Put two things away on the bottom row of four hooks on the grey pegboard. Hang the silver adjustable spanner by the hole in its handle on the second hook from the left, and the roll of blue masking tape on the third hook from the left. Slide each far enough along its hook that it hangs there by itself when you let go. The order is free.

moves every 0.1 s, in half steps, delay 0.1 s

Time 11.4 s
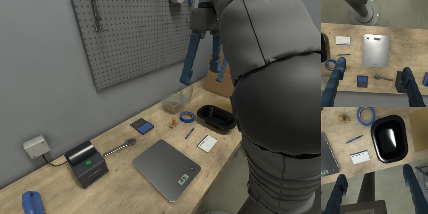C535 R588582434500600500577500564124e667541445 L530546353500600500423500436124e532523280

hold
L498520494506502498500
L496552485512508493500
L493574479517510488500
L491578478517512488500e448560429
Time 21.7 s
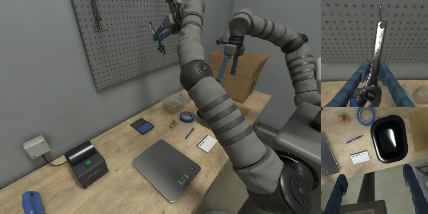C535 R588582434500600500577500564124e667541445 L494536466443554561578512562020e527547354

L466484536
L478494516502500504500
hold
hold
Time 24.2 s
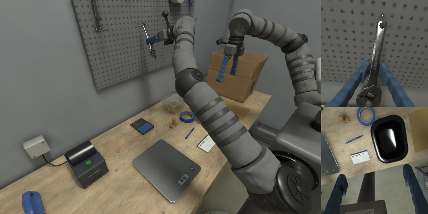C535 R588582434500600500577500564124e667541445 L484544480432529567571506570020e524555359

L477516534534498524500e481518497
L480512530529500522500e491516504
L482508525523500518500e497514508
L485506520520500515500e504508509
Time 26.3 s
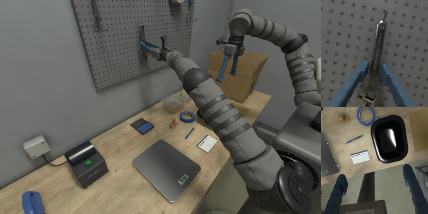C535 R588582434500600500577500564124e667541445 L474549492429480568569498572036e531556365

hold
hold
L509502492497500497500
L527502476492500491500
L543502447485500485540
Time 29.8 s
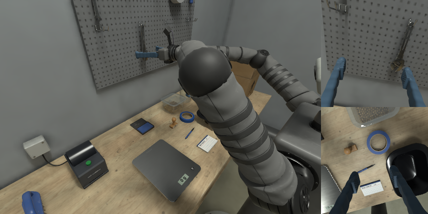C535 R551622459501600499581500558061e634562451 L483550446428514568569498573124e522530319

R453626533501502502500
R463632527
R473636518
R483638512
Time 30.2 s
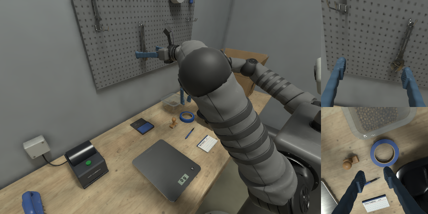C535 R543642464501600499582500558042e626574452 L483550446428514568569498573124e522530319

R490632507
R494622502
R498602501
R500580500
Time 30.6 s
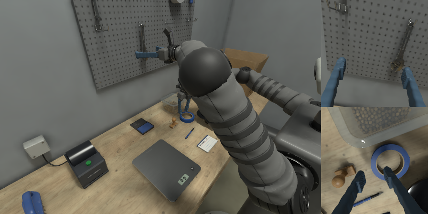C535 R541663466501600499582500557042e623586454 L483550446428514568569498573124e521530319

R500550500
hold
R500510500
hold
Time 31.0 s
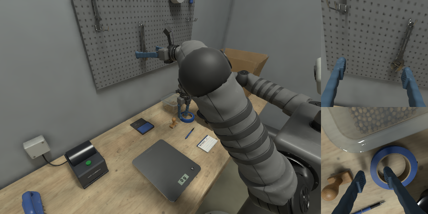C535 R541671465500600500582500557042e623592455 L483550446428514568569498573124e521530319

hold
hold
R500514500
R500526500
R500534500
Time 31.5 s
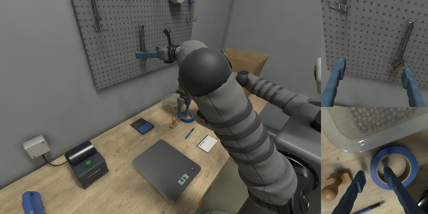C535 R541672465500600500582500557042e623592455 L483550446428514568569498573124e521530319

R500532500
R500526500
R500518500
R500510500
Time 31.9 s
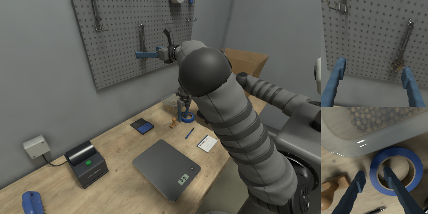C535 R541677465500600500582500557042e622595455 L483550446428514568569498573124e521530319

hold
R500502500
R500502500501500502460
R500500500501500502460
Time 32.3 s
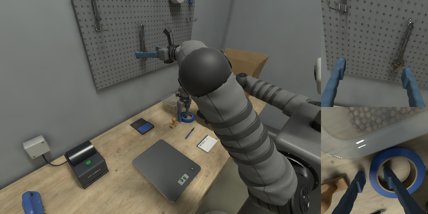C535 R541678465500600500582500557042e622596455 L483550446428514568569498573124e521530319

R500500500500500500460
hold
R500500500500500500470
hold
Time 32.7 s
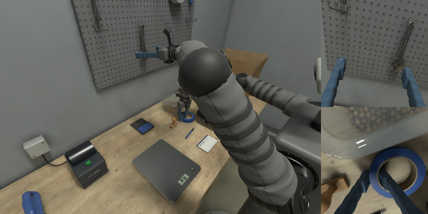C535 R541678465500600500582500557017e623596455 L483550446428514568569498573124e521530319

hold
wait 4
R500472500
R500440500
R500402500e506450498
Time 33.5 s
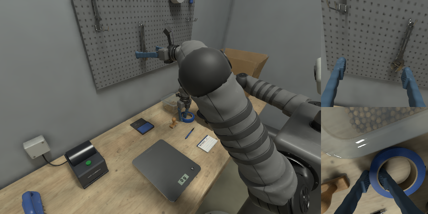C535 R541678465500600500582500557017e623596455 L483550446428514568569498573124e521530319

R500378500
R500364500
R500356500
R500352500
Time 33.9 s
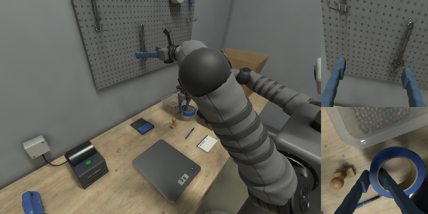C535 R541660466499600500582501557017e624586455 L483550446428514568569498573124e521530319

R500350500502500499500
R500350504508498503500
R498352510514496507500
R497352519521494513500
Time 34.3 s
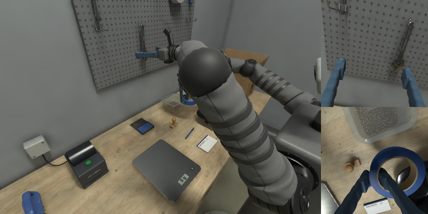C535 R541636466499600501582500558017e624573451 L483550446428514568569498573124e521530319

R496354526527492517500
R494362533534490523500
R493370535539490525500
R493382535541488526500
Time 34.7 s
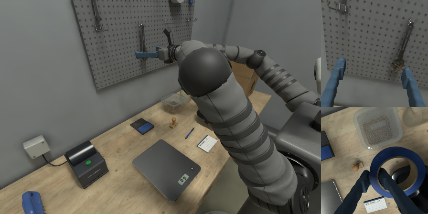C535 R541613470490598514579499561017e629560448 L483550446428514568569498573124e521530319

R493390535542488528500
R493398535542488528500e560472507
R494402537542488528500
R494402537542488528500
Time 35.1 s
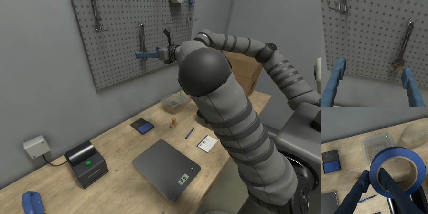C535 R539595475474590535576496565017e638552447 L483550446428514568569498573124e521530319

R493402535542488528500
R493400534540488528500
R493400534540488528500
R493400535542488528500
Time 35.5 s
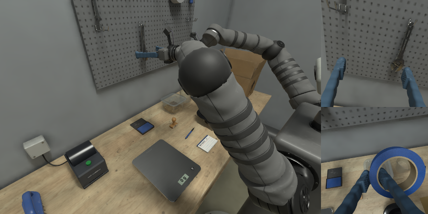C535 R538579481458574552572492569017e647550449 L483550446428514568569498573124e521530319

R495402535542488528500
R495402535542488528500
R494400533542486528500
R494400533542488528500
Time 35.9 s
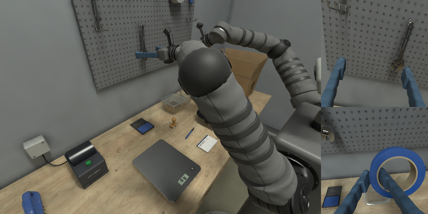C535 R537563487445553564569486571017e654549450 L483550446428514568569498573124e521530319

R491398534542488528500
R485394541542488528500
R475390552542488528500
R460394563536488524500
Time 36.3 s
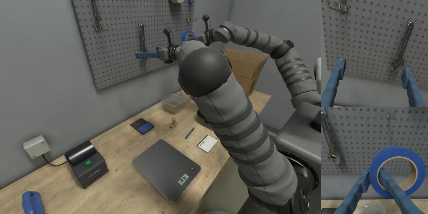C535 R536547493434529569567480572017e659550452 L483550446428514568569498573124e521530319

R447400570530490520500
R440420567522494515500
R444440561e435498484
R459464541e452492484
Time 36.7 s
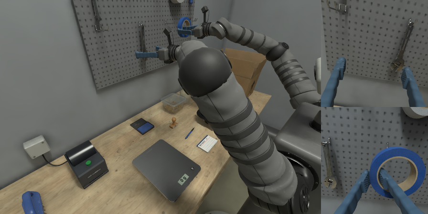C535 R528531503428509568565475572017e654553453 L483550446428514568569498573124e522530319

hold
hold
hold
R498500501
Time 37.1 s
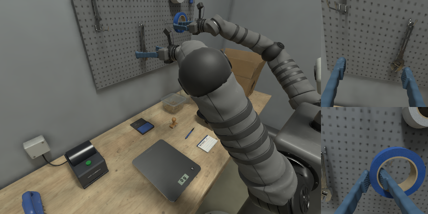C535 R523526509427505568565474571017e648552451 L483550446428514568569498573124e521530319

hold
R496500502
R488502512
R476504521
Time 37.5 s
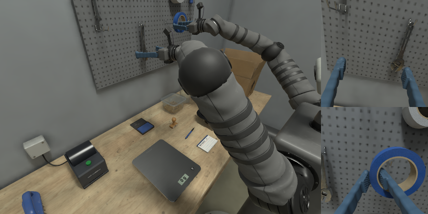C535 R523526509427505568565474571017e648552450 L483550446428514568569498573124e521530319

R464506533
R458506540
R454508544
R454510544
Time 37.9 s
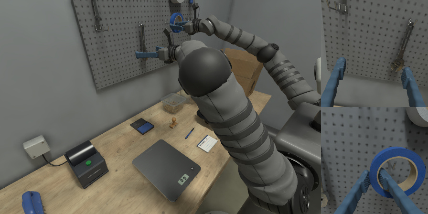C535 R517527514427506568565474572017e641554449 L483550446428514568569498573124e521530319

R455518543
R458526540
R465534535
R472538525
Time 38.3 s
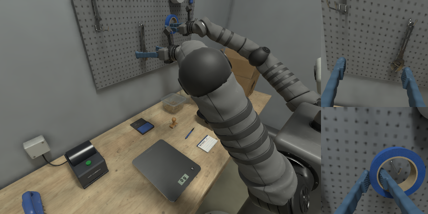C535 R510530521427506568565474572017e630557447 L483550446428514568569498573124e521530319

R483538516
R491532508
R497522503
hold
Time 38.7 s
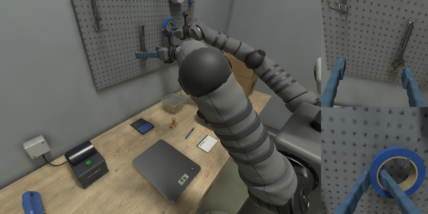C535 R507536523427505569565474571017e626561447 L483550446428514568569498573124e521530319

hold
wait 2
R500500500500500500529
hold
hold
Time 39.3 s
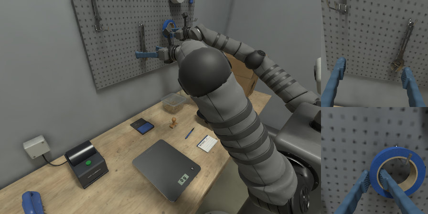C535 R507537524427505568565474571017e627562447 L483550446428514568569498573124e521530319

hold
hold
hold
R509500492
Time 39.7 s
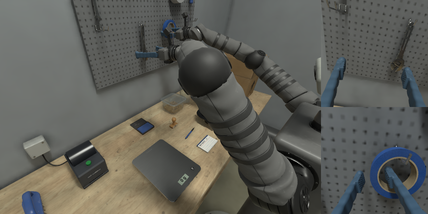C535 R507537524427505568565474571046e627562447 L483550446428514568569498573124e521530319

R528500475499500498500
R552500454497500497500
R573500432495500493500
R588502417492500492540
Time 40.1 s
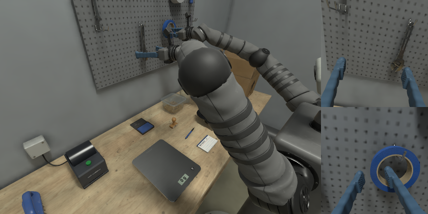C535 R512537519427506569565474571046e633560450 L483550446428514568569498573124e521530319

R599502405492500492540
R600504407492500492540
R592504415493498494540
R570504435495498493540
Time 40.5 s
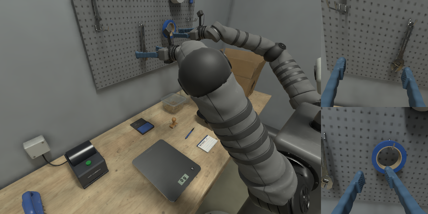C535 R527537505428511568564474572048e652553452 L483550446428514568569498573124e521530319

R544504460496500495540
R520504481498500496540
R506502493499500498538
hold
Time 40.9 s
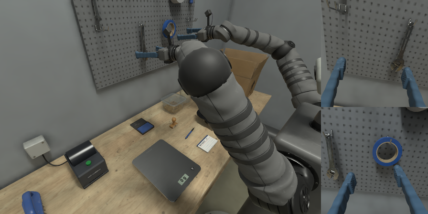C535 R534537498428513568564474573086e662551452 L483550446428514568569498573124e521530319

hold
hold
hold
hold
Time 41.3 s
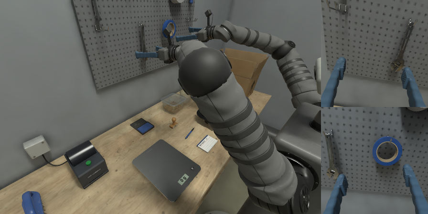C535 R535537498428514568564474573124e662551452 L483550446428514568569498573124e521530319

hold
hold
hold
hold
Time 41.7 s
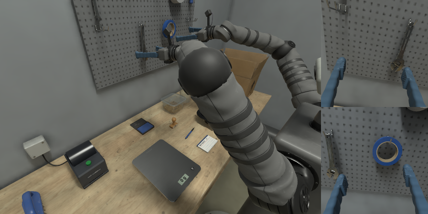C535 R535537498428514568564474573124e662551452 L483550446428514568569498573124e521530319

hold
hold
hold
hold
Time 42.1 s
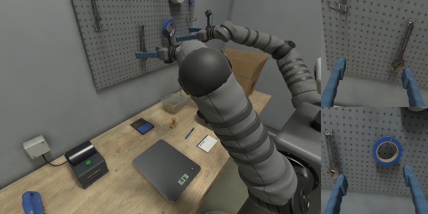C535 R535537498428514568564474573124e662551452 L483550446428514568569498573124e521530319

done
